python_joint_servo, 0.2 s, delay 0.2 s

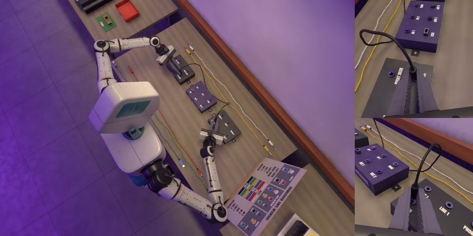R joints 49 59 -79 125 14 -31 53, 487 -86 83, 66 57 -49, 66 -75 0, 13. L joints 69 76 -84 92 126 -55 -70, 483 310 84, 24 -64 -73, -93 -36 1, 12. Torso joints 404. Base. Camera 139 -371 1459, 11 29 -95, 84 -53 -6
right.servo_j([0.850, 1.030, -1.385, 2.179, 0.237, -0.550, 0.930])
right.gripper.move(0.013)
left.servo_j([1.201, 1.329, -1.459, 1.609, 2.196, -0.958, -1.224])
left.gripper.move(0.012)
torso.move(0.404)
base.move(0.000, 0.000, 0.000)

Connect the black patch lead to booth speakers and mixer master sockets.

right.servo_j([0.805, 0.999, -1.389, 2.119, 0.198, -0.519, 0.932])
right.gripper.move(0.000)
left.servo_j([1.151, 1.294, -1.467, 1.565, 2.206, -0.923, -1.271])
left.gripper.move(0.000)
torso.move(0.403)
